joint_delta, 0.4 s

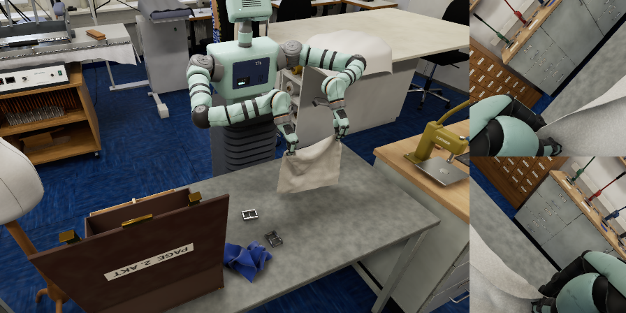R joints 71 32 -55 99 77 -113 106, 530 -39 246, -1 -1 -100, 100 0 -1, 0, tips 13 37 104, 18 42 105, 3 38 105. L joints 72 62 -63 110 80 -89 94, 529 185 254, 0 0 -100, -100 0 0, 0, tips 13 -41 103, 19 -44 106, 4 -33 101. Torso joints 312. Base. Camera 1308 -578 935, -74 30 -61, 38 92 -2

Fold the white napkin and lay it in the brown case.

R457505473557425509538500t505536477i496473484m502487491 L454510492558409514550500t505467478i495529483m501506496 B500500500
